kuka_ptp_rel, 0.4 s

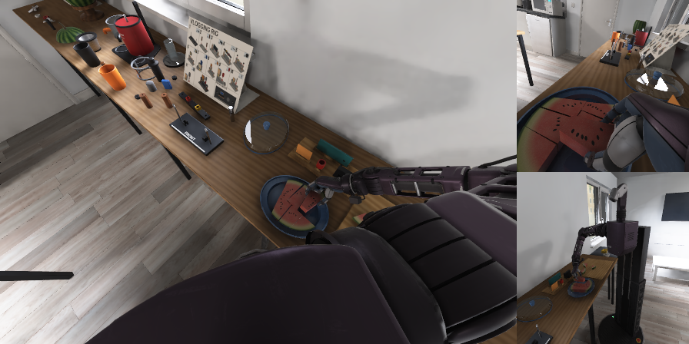R joints -18 83 -38 105 -22 18 105, 272 -282 77, -19 45 -88, 92 40 0, 25, tips 12 13 104, 12 65 105, 5 38 53, -8 36 47, -18 35 43. Torso joints 847. Base. Head -19 61. Camera 112 -25 690, 46 -16 -88, -33 -95 0

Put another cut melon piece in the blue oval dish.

PTP_REL {A1 1.14, A2 -0.22, A3 -0.84, A4 -0.38, A5 -1.94, A6 0.77, A7 1.51}
GRIP(10.1)
SET_thumb({thumb_x 1.3, thumb_y 0.0, thumb_z 0.8})
